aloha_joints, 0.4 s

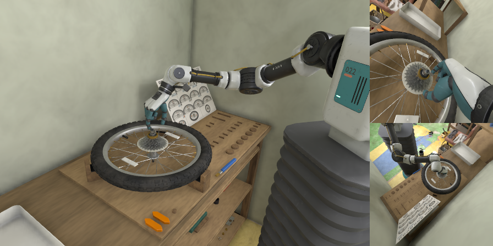R joints 12 56 84 74 -67 -33, 464 -509 971, 0 0 -100, 90 43 0, 34, tips 15 15 124, 15 84 126, 6 43 74, -10 40 66, -22 39 60. Torso joints 444. Base. Camera 625 465 1477, -25 -86 -45, -96 26 4
[0.212, 0.974, 1.467, 1.294, -1.169, -0.577, 0.35, 0.015, 0.015, 0.124, 0.015, 0.084, 0.126, 0.006, 0.043, 0.074, -0.010, 0.040, 0.066, -0.022, 0.039, 0.060, 0.444, 0.000, 0.000, 0.000]

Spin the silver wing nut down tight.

[0.042, 1.103, 1.584, 1.428, -1.053, -0.566, 0.32, 0.015, 0.015, 0.124, 0.014, 0.077, 0.125, 0.006, 0.043, 0.074, -0.010, 0.040, 0.066, -0.021, 0.040, 0.059, 0.444, 0.000, 0.000, 0.000]
